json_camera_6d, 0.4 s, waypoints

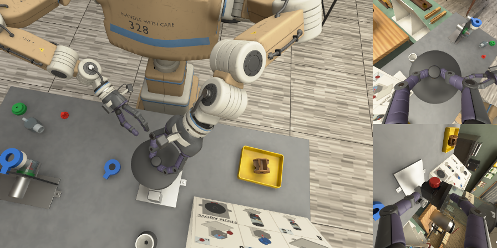R -152 19 773, 62 75 23, 56 -22 -80, 62, tips 0 -40 146, 0 39 147. L -69 87 565, -57 56 60, -57 -79 20, 18, tips 0 17 145, 0 -18 145. Base. Camera 1740, 3 -37 -93
{"right": {"position": [-0.152, 0.019, 0.773], "rotation": [0.545, -0.623, 0.561, 0.565, -0.221, -0.795], "gripper": 0.062, "thumb": [0.000, -0.040, 0.146], "index": [0.000, 0.039, 0.147]}, "left": {"position": [-0.069, 0.087, 0.565], "rotation": [-0.588, 0.230, -0.776, -0.573, -0.795, 0.198], "gripper": 0.018, "thumb": [0.000, 0.017, 0.145], "index": [0.000, -0.018, 0.145]}, "base": [0.000, 0.000, 0.000]}

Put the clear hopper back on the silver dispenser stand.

{"right": {"position": [-0.152, 0.020, 0.773], "rotation": [0.545, -0.623, 0.561, 0.565, -0.221, -0.795], "gripper": 0.062, "thumb": [0.000, -0.040, 0.146], "index": [0.000, 0.039, 0.147]}, "left": {"position": [-0.078, 0.075, 0.573], "rotation": [-0.609, 0.198, -0.768, -0.578, -0.774, 0.260], "gripper": 0.003, "thumb": [0.000, -0.023, 0.118], "index": [0.000, 0.035, 0.100]}, "base": [0.000, 0.000, 0.000]}
